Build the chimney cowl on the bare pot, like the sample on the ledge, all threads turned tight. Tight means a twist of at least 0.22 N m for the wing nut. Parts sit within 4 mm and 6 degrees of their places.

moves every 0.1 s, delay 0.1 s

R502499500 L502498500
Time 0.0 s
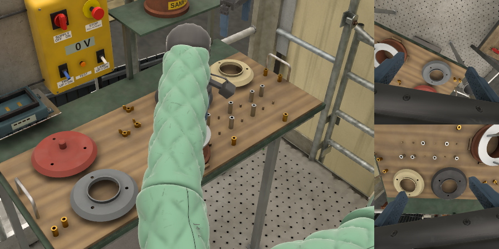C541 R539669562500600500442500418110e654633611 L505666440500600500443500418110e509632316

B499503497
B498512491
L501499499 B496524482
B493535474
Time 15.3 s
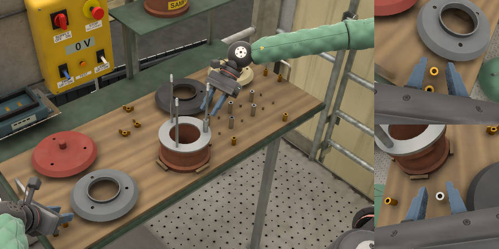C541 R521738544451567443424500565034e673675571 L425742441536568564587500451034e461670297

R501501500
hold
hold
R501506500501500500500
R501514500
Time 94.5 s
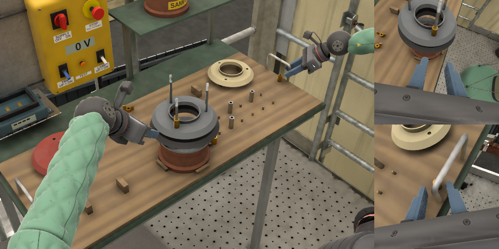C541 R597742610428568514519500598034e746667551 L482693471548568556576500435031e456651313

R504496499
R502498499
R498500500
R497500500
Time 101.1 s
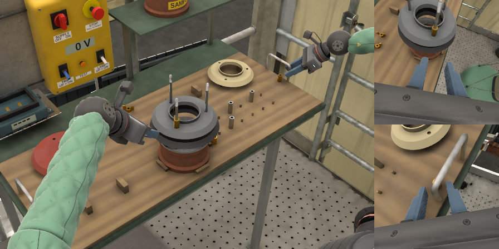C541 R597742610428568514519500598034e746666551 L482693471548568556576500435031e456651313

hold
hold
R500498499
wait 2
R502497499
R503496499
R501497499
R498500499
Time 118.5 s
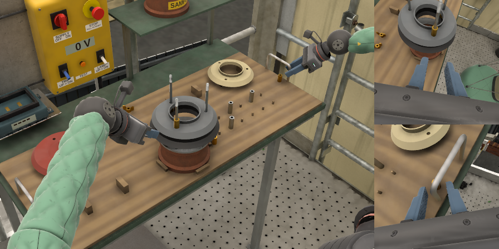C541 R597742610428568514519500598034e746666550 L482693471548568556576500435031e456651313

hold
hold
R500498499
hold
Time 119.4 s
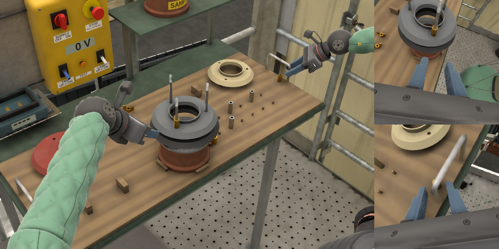C541 R597741610428568514519500598034e746666550 L482693471548568556576500435031e456651313

R498501499
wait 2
R500498499
R500498499
R502496499
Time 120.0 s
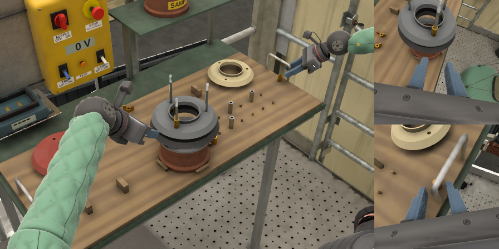C541 R597742610428568514519500598034e746666551 L482693470548568556576500435031e456651313

R503495498
R501498499
R498500499
R498501499
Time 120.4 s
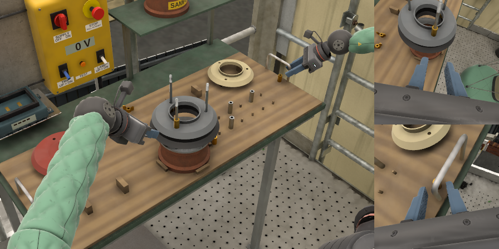C541 R597741610428568514519500598034e746666550 L482693470548568556576500435031e456651313

hold
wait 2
R500498499
hold
R502496499
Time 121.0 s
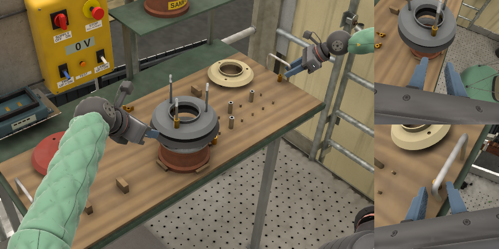C541 R597742610428568514519500598034e746666551 L482693470548568556576500435031e456651313

R503495498
R501497499
R498500499
R498501499
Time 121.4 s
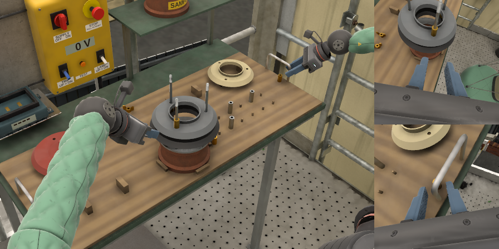C541 R597742610428568514519500598034e747666550 L482693470548568556576500435031e456651313

R499500499
hold
hold
R502496499
R504495500
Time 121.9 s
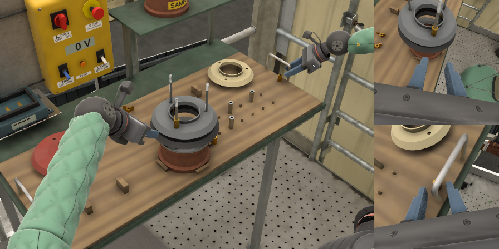C541 R597742610428568514519500598034e746666551 L482693471548568556576500435031e456651313

R502497500
R498501500
hold
hold
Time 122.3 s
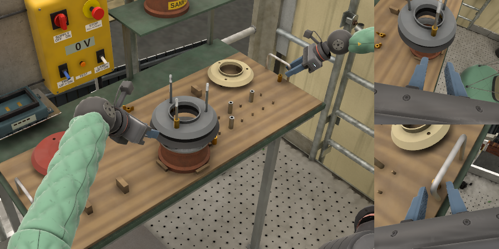C541 R597742610428568514519500598034e746666551 L482693470548568556576500435031e456651313

hold
hold
hold
R502497498
R503496497
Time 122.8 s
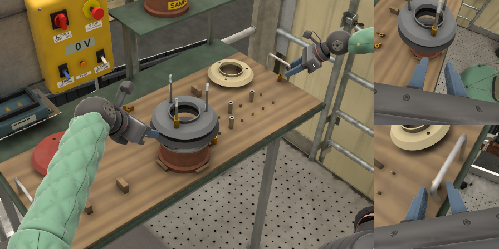C541 R597742610428568514519500598034e746666551 L482693470548568556576500435031e456651313

R501497498
R498500499
R497500499
hold
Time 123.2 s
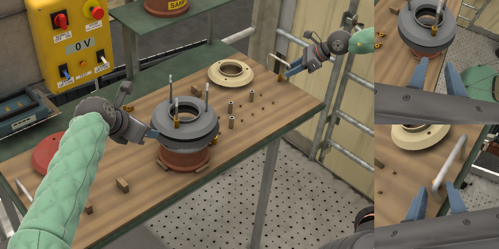C541 R597742610428568514519500598034e746667551 L482693470548568556576500435031e456651313

hold
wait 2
R502497499
R503496500
R501498500
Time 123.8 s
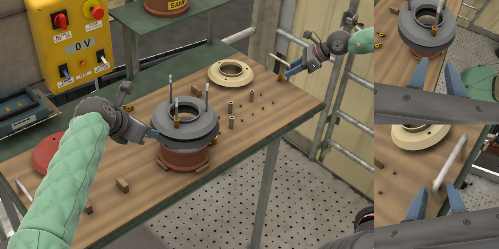C541 R597742610428568514519500598034e746666551 L482693471548568556576500435031e456651313

R498500500e491496505
hold
hold
hold
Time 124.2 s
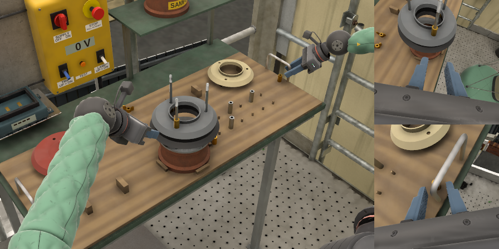C541 R597742610428568514519500598034e746666551 L482693470548568556576500435031e456652313

hold
R502497498
R503496497
R501498498
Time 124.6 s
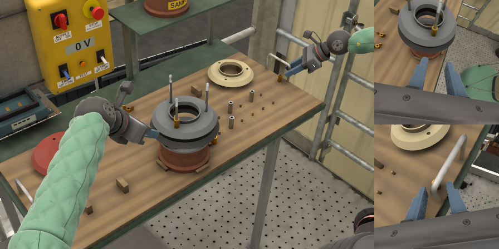C541 R597742610428568514519500598034e746666551 L482693470548568556576500435031e456652313

R498501499499500500500
hold
hold
hold
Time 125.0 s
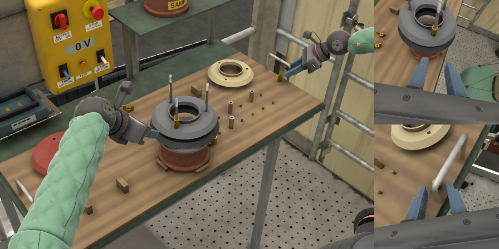C541 R597742610428568513519501598034e745666551 L482693470548568556576500435031e456652313

hold
hold
R502497498
R503495498
R501497499
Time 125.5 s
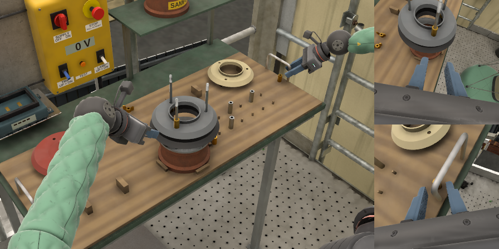C541 R597742610428568514519501598034e746666551 L482693471548568556576500435031e456652313

R498500499
R497501499501500500500
hold
hold
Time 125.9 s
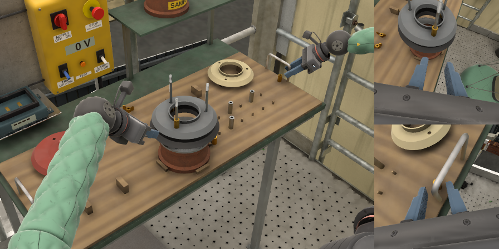C541 R597742610428568514519500598034e746666551 L482693471548568556576500435031e456652313

R501498499
hold
hold
R502496499
R503495499
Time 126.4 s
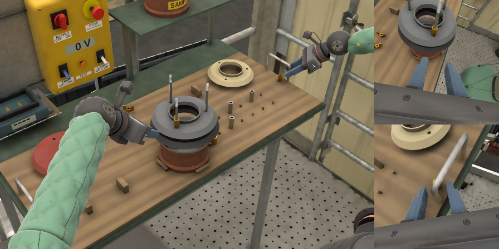C541 R597742610428568514519500598034e746666551 L482693470548568556576500435031e456652313

R501497499
R498501500
hold
hold
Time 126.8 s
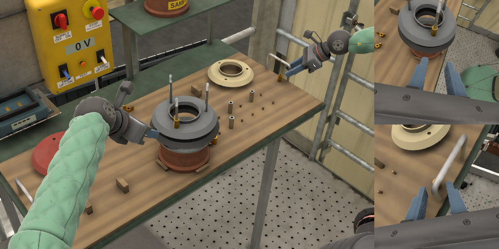C541 R597742610428568514519500598034e746666551 L482693470548568556576500435031e456652313

hold
hold
hold
R502496498
R503495498
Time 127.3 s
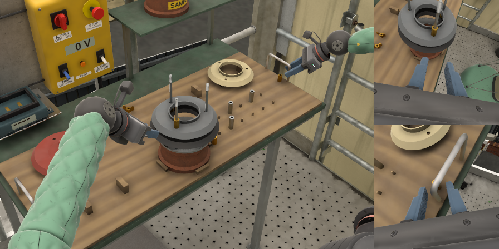C541 R597742610428568514519500598034e746666551 L482693470548568556576500435031e456652313

R501498498
R498501499
hold
R499499499
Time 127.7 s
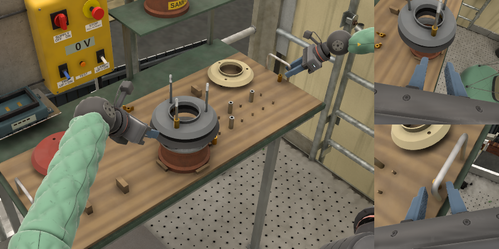C541 R597742610428568514519500598034e746666551 L482693470548568556576500435031e456652313

hold
hold
R502496499
R503495498
R501497499
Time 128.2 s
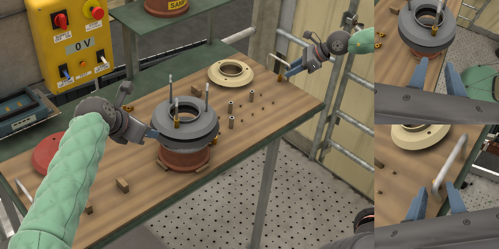C541 R597742610428568514519500598034e746666551 L482693470548568556576500435031e456652313

R498500499
R497501499
hold
hold
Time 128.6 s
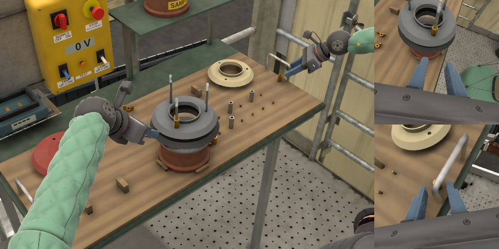C541 R597742610428568514519500598034e746666551 L482693470548568556576500435031e456652313

R501498499
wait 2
R502497499
R503495498
R501497499
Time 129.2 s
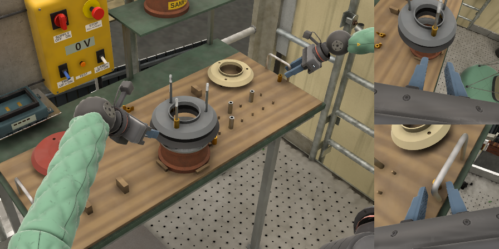C541 R597742610428568514519500598034e746666551 L482693471548568556576500435031e456652313

R498500499
R498501499
hold
hold
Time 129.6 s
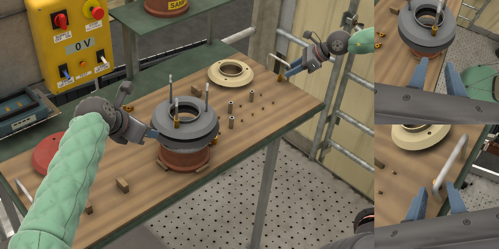C541 R597742610428568514519500598034e746666551 L482693470548568556576500435031e456652313

hold
R500498499
hold
R502497499
R503496500
R501497500
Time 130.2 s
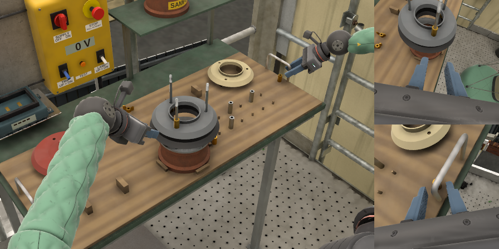C541 R597742610428568514519500598034e746666551 L482693471548568556576500435031e456652313

R498500500
hold
hold
hold
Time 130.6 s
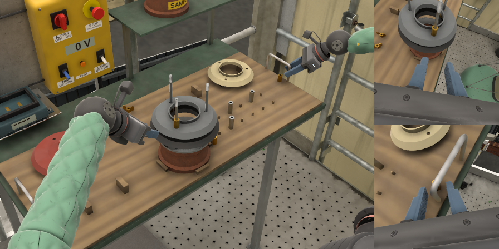C541 R597742611428568514519500598034e746666551 L482693471548568556576500435031e456652313

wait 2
R502497498
R503496498
R501497499
R498500500
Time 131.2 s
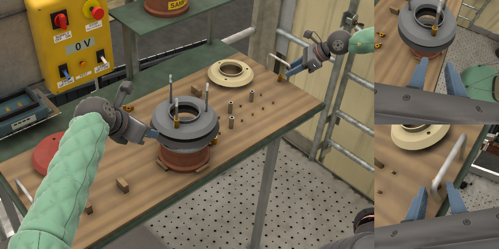C541 R598742610428568514519500598034e746666550 L482693471548568556576500435031e456652313

hold
hold
hold
hold
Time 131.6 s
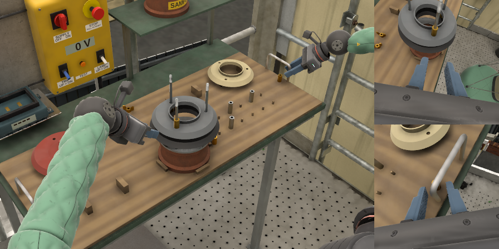C541 R597742611428568514519500598034e746666551 L482693471548568556576500435031e456652313

hold
R501497498500501501500
R502496497
R501497497500500500500
R498500498
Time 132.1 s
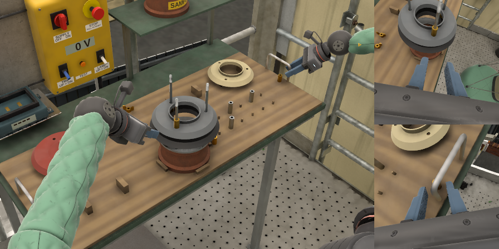C541 R597742610428568515520500598034e747667550 L482693471548568556576500435031e456652313

hold
hold
hold
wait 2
R502497499
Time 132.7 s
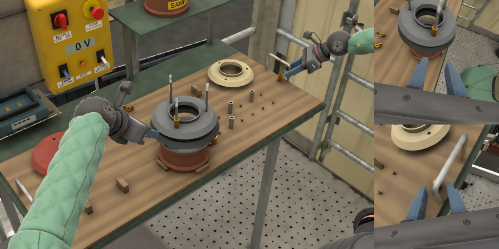C541 R597742610428568514520500598034e746666551 L482693471548568556576500435031e456652313

R503496499
R501497499
R498500500
hold
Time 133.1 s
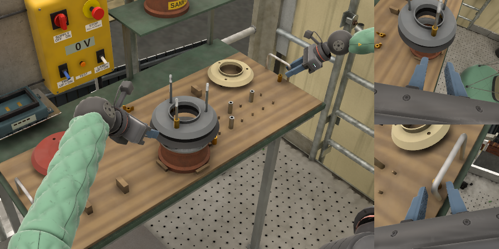C541 R597742610428568514520500598034e747667550 L482693470548568556576500435031e456652313

hold
hold
hold
hold
R502497498
